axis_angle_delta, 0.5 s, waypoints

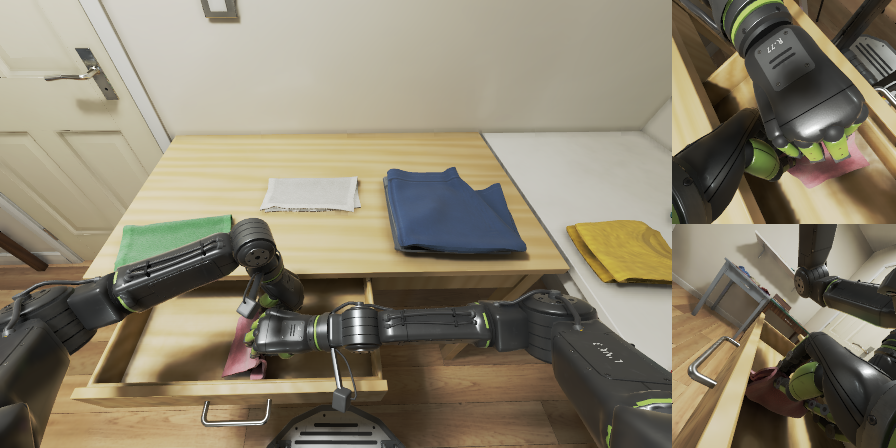R 270 154 772, 6 56 -83, -1 83 56, 3, tips 14 34 125, 22 52 126, 4 53 128, -13 48 123, -27 49 109. L 348 141 762, -8 49 -87, 0 87 49, 2, tips 15 -30 124, 22 -47 125, 3 -46 125, -13 -47 122, -28 -49 110. Base. Head 0 49. Camera 100 1 1346, 66 0 -75, 0 -100 0

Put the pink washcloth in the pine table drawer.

right position: 0.1 -7.9 -3.4; rotation: -1.00 0.00 0.00 9.8; gripper: 0.0; thumb: 0.5 3.9 -1.9; index: -0.4 -2.4 -1.1; middle: 0.1 -1.6 -0.9; ring: 0.0 -0.1 -0.1; little: 0.0 0.0 0.0
left position: 0.1 -8.0 -3.1; rotation: -1.00 -0.02 0.01 9.8; gripper: 0.0; thumb: 0.5 -3.8 -1.7; index: -0.3 1.9 -1.0; middle: 0.3 0.9 -0.5; ring: 0.0 0.0 0.0; little: 0.0 0.0 0.0
base: 0.0 0.0 0.0
head: -0.1 0.0
